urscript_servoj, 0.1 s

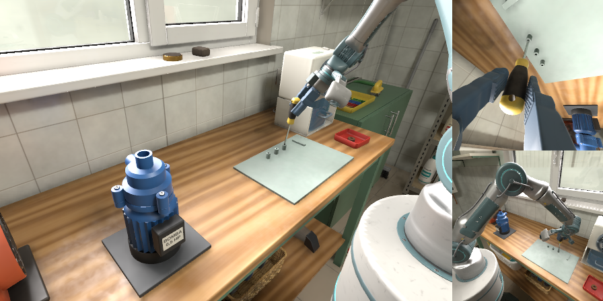R joints 20 40 96 44 51 -120, 636 -73 182, 22 50 -84, -93 36 -3, 32. Torso joints 271. Base. Camera -127 487 539, 81 -31 -50, -35 -94 3
servoj([0.3432, 0.6968, 1.6716, 0.7763, 0.8899, -2.0946])
rq_move(163)
set_torso([0.271])
set_base([0.000, 0.000, 0.0000])

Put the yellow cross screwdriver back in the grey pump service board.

servoj([0.3136, 0.6414, 1.6949, 0.6893, 0.8579, -2.0370])
rq_move(190)
set_base([0.000, 0.000, 0.0001])
